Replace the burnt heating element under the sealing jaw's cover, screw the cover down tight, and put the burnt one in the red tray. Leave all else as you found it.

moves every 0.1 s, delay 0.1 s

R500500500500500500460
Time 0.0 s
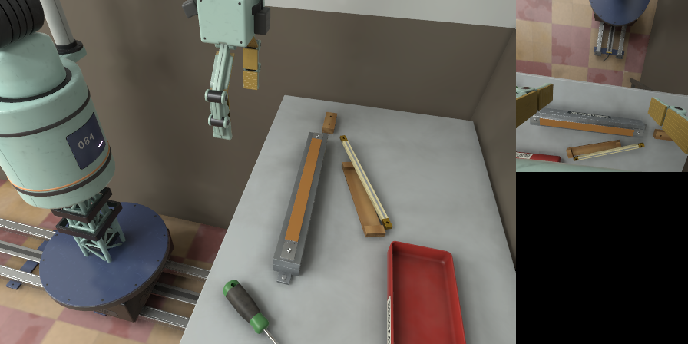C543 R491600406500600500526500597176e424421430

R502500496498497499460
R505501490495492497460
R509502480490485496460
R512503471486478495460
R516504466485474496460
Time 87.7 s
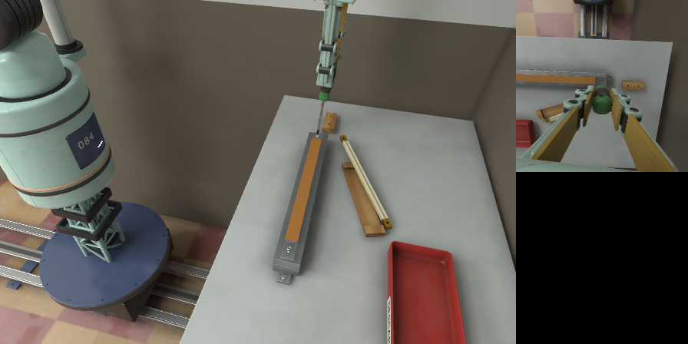C543 R539592433500600500542500591032e448434444

R500500498500542500500
R500500498500542499500
R500500499500543499500
R500500499499543500500
R500500499500542500500
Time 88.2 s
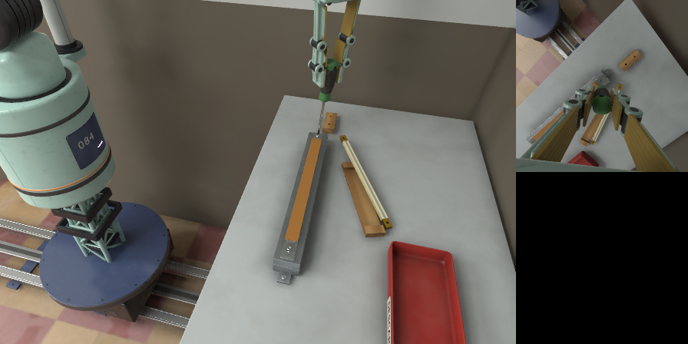C543 R540592432500600500594500535032e448434444

R499500499500542500500
R499500499500541500500
R499500499500534500500
R500500499500524500500
R500502500500509499500
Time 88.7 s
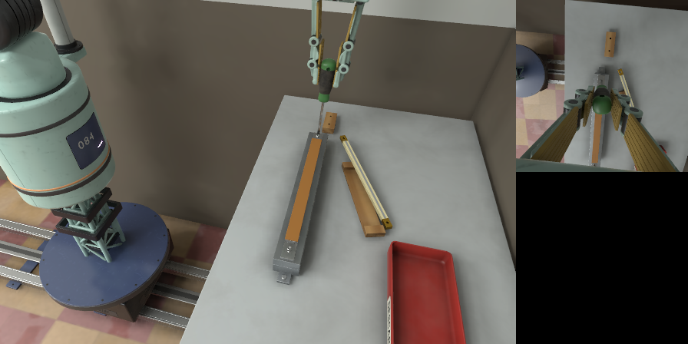C543 R539592432500600500593500464032e448434443

R500503500500494500500
R501504501500478500500
R501502501500466500500
R501501501500460499500
R501501501500459499500
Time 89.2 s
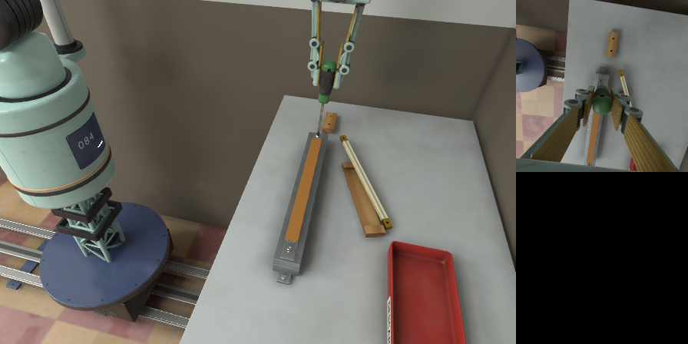C543 R539593432499600500598501482032e449434444

R501501501500460500500
R501501502500460500500
R500501502500460500500
R500501502501459499500
R500501501501460500500
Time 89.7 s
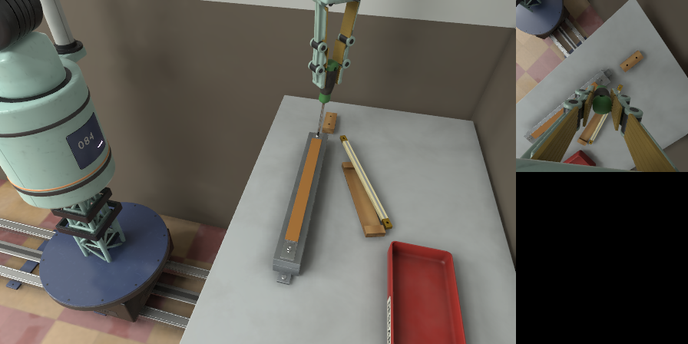C543 R540593433500600499585501552032e449434444

R500501501501459500500
R499501501501460500500
R499501501501460499500
R499501501501460500500
R499501502500459500500
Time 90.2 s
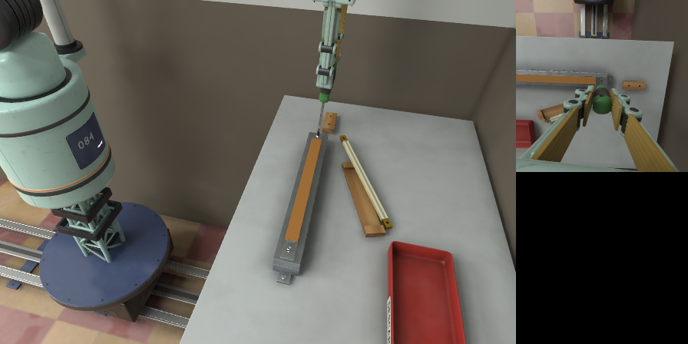C543 R539593433500600500521500598032e448434444

R499501502500460500500
R498501501501460500500
R499501500501460500500
R499501500501460501500
R499501500501460500500
